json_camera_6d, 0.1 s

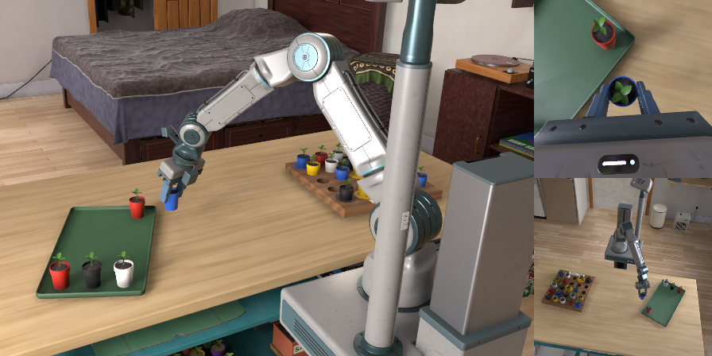R -246 43 1600, -36 71 60, 65 -28 71, 40. Base. Camera 779, 3 -92 -40
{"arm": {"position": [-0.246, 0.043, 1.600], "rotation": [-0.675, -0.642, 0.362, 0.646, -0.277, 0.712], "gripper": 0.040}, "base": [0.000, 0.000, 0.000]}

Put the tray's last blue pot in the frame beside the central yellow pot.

{"arm": {"position": [-0.194, 0.035, 1.622], "rotation": [-0.653, -0.648, 0.392, 0.678, -0.270, 0.683], "gripper": 0.001}, "base": [0.000, 0.000, 0.000]}
